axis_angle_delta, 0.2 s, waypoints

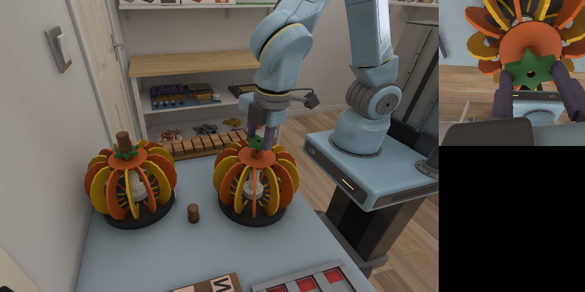R 495 154 1040, 1 0 -100, 27 -96 0, 42. Camera 705 519 1311, -24 -79 -56, -96 28 1

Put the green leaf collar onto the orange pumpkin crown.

position: -0.2 -0.4 -0.1; rotation: -0.87 0.49 -0.04 0.1; gripper: 3.2
